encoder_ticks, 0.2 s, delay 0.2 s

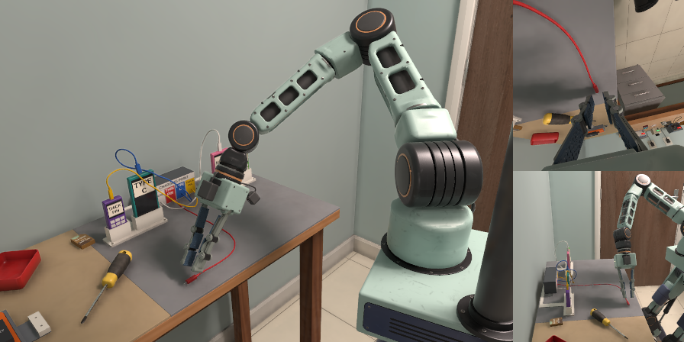R joints 60 58 68 124 -38 27 130, 462 118 49, 14 58 -81, -97 25 1, 23. Torso joints 325. Camera -30 671 574, 47 -78 -41, -87 -49 -4
2736,2709,2826,3457,1619,2350,3524,23,325

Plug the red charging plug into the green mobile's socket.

2707,2737,2787,3440,1604,2337,3501,13,325
